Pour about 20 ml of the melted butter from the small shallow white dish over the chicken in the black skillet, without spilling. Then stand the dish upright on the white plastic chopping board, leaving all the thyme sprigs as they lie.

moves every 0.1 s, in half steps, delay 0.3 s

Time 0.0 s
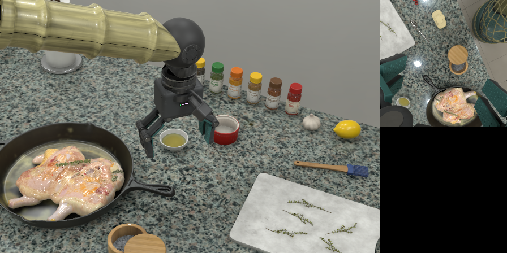C539 R502690464501600500407501463112e405595404

hold
R500502504500498500500
R499508514498496500500
R499518532494490499500
R499530552492482497500
R500542568492476495500e520524550
R501550580490472495500e523532558
R500552586491470493500e520540564
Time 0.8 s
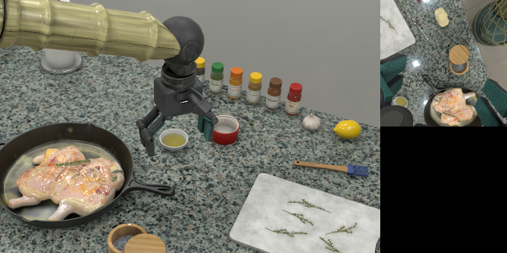C539 R502692469501600498409500458112e406597407

R500554590491470493500e516546564
R498554590491470491500e514548564
R498554588491470491500e512552561
R500554590493468491500e511554559
R502556589493468489500e494574564
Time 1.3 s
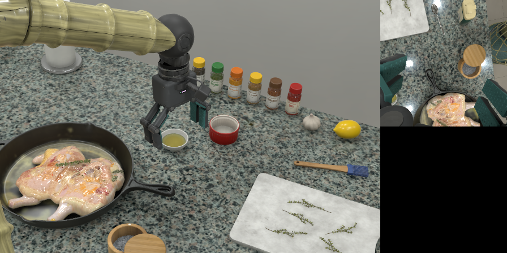C539 R502706491508599489423499436112e411606423

R500556588495470489500e484586565
R498556590495470489500e491580557
R500554588495470488500e489586555
R502556587497470488500e487592551
R500558588497470488500
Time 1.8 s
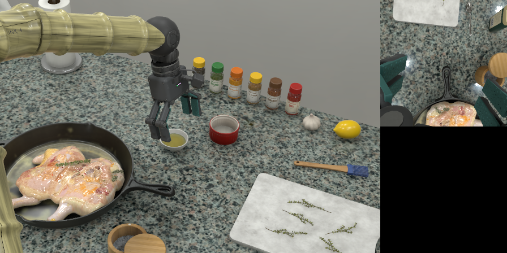C539 R502721515521597485444499417112e412625440

R500558588497470488500
R500556588497470488500e496592540
R500558586499470488500e497594538
R500560586499468486500e507582533
R500560586501470486500e518570528
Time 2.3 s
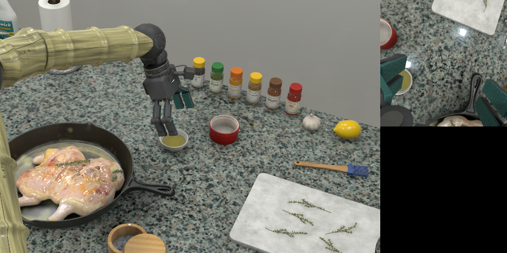C539 R502737539535593488469499405112e412647454

R501556578501472488500e514578525
R502548566501476490500e506582521
R499538550503482492500
R497524534503488494500
R499508516
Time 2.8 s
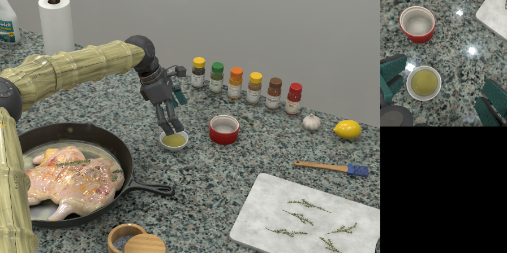C539 R502753561547588496495499400112e415670463

hold
R500498500502498500500
hold
hold
R498504500
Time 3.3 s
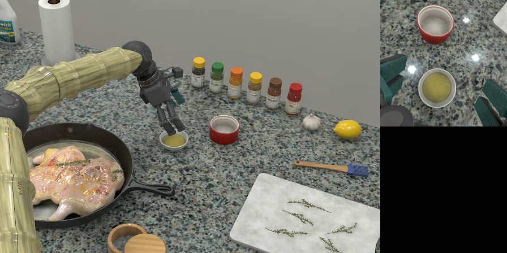C539 R502757568550587501502499400112e416680466

R496514500
R494530499
R492546499500500500494
R492556497
R494558497500500500493
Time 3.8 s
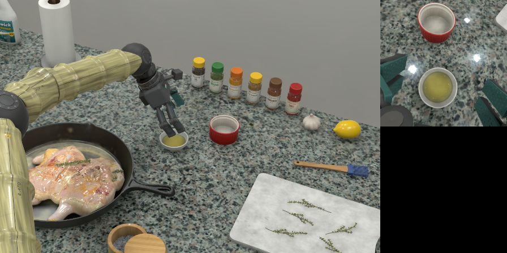C539 R502760568550587501503500400112e416680466

R496548500
R498538498
R498526498
R498516498
R498508500
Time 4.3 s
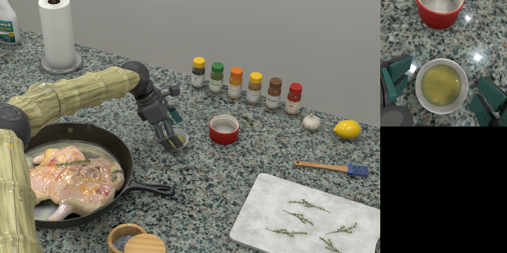C539 R500774568550587501503500400102e415689467

hold
hold
R500498498500500500486
hold
hold
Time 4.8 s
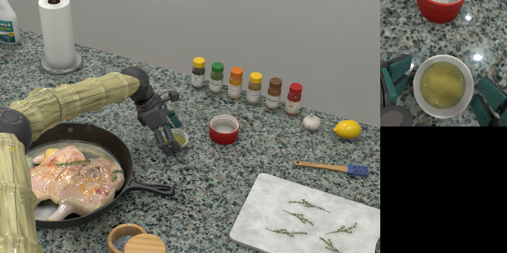C539 R500777568550587501503500400102e416692467

hold
R498498500500500500486
hold
hold
hold
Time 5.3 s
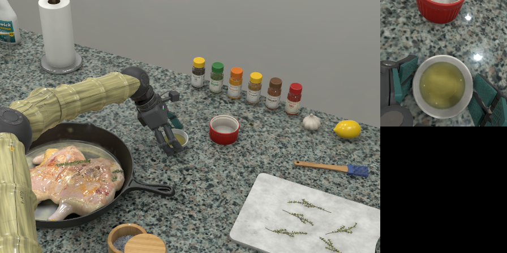C539 R500777568550587501503500400085e416692467

hold
hold
hold
hold
hold
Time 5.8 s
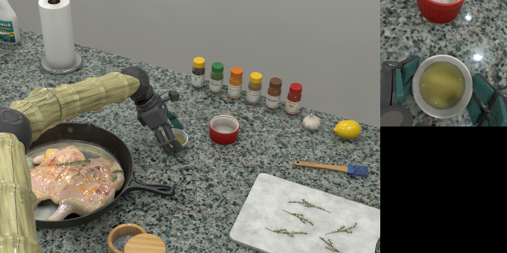C539 R500777568550587501503500400083e416692467

R500496498
hold
hold
hold
hold
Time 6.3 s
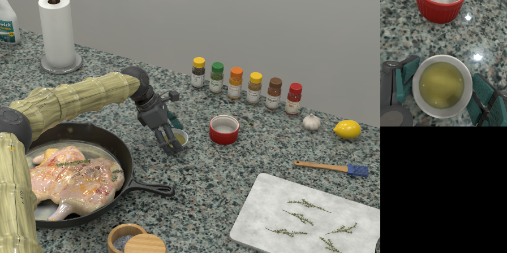C539 R500777568550587501503500400083e416692467

hold
hold
R498492498
R498484498
R496470498e498476498
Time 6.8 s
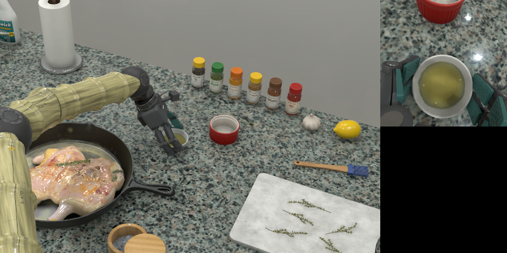C539 R500777568550587501503500400083e416692467

R496460496
R496454496
R496456498
R496466498
R496478498
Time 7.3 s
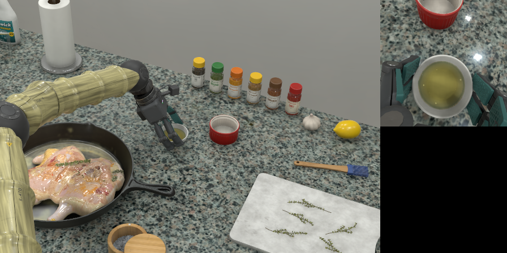C539 R500771567550587501503500400083e415688466

R498488500
hold
hold
hold
hold
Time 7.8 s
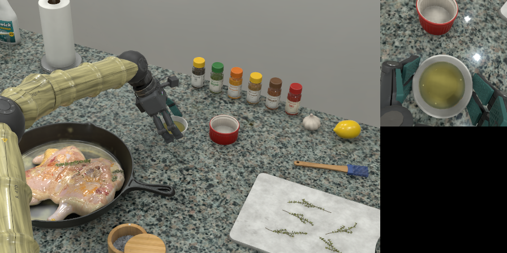C539 R499764567550587501503500400083e414683465

hold
hold
hold
hold
hold
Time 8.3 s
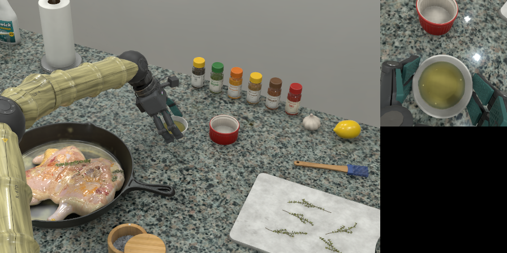C539 R499765567550587501503500400083e414683465

Re502490498
Re514474501
R500498498e520462500
Re522462500
Re524464500
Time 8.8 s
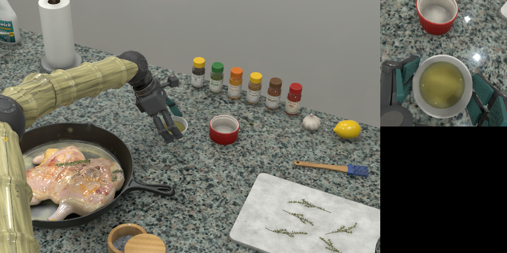C539 R499765567550587501503500400083e414683465

R496496498e520468500
R492490495500504500500e504482496
R489480491500506500500e487492493
R480468482500510500500
R468458473500516500500
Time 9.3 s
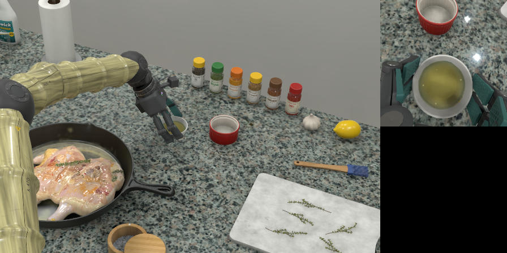C539 R499764567550587501503500400083e419674465

R455452464500524500500
R444454453500530500500
R434462448498534500500e448480475
R431472444498538500500e450486475
R431486442498538500500e450496477
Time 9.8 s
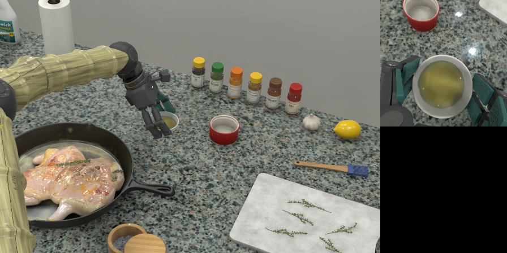C539 R491755560549587494488501401083e412669462

R431496442498538500500e452498478
R429498441500538502500e456494478
R429500441500538504500e458494476
R429502441502538504500e460488474
R431502444502538504500
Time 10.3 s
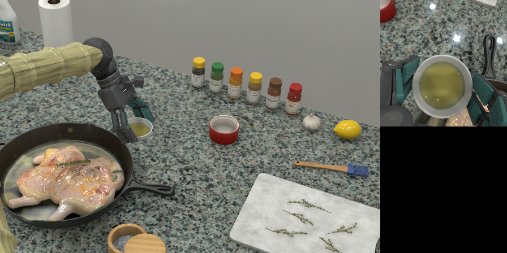C539 R473751545544587478455501411083e398666455

R429504443503538506500
R429506443505538507500
R431506444505538507500
R433504446505536507500
R436504450505534507500e465482467
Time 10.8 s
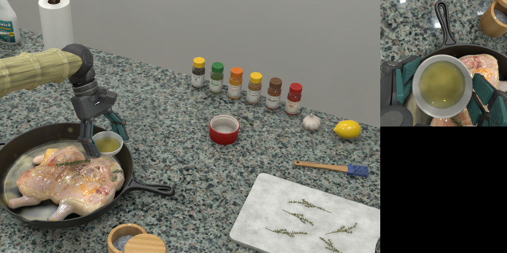C539 R455752530531590468427501431083e386663448

R446506457506530505500e475476470
R457504466504524502500e490466477
R466502473504518502500e500460482
R478500482502512502500e505466488
R487500491502506502500e507478495
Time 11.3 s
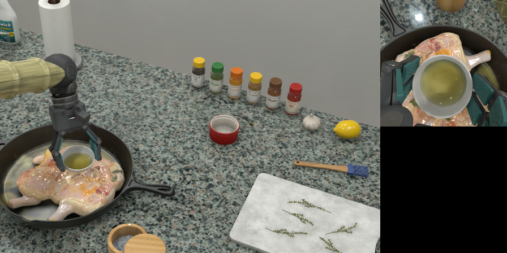C539 R439753516517593466410500456083e376658438

R496500498e506488499
hold
hold
hold
hold
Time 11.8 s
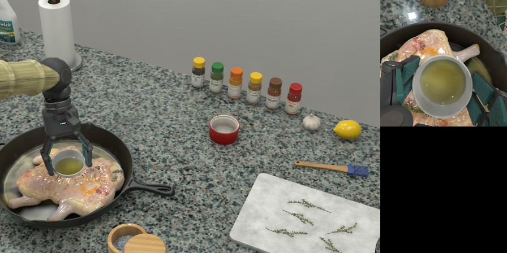C539 R435754513513593467407500463083e376651435

hold
hold
hold
hold
hold
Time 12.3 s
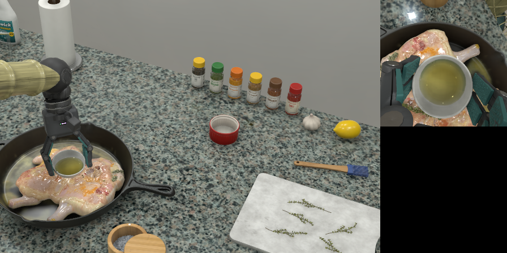C539 R435754513513593467407500463083e377651435

hold
hold
R500502498504500502500e504488496
R500506498510500503500e509476495
R500510498514500505500e511470493
